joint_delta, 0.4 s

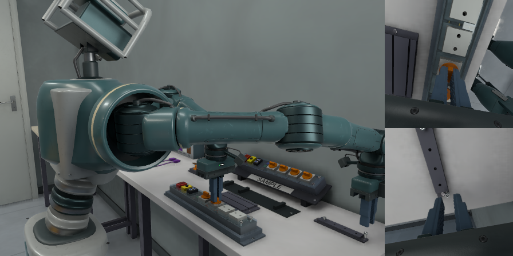R joints 93 45 -113 48 -74 76 -89, 577 -447 905, 0 0 -100, 100 0 0, 17. L joints 94 -8 -102 90 -87 78 8, 335 -126 919, 1 1 -100, -100 0 -1, 7. Torso joints 400. Base. Camera -203 -780 1288, 56 81 -18, 82 -57 -1

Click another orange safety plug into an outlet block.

R496495501488503501493500 L483494484488487487496493
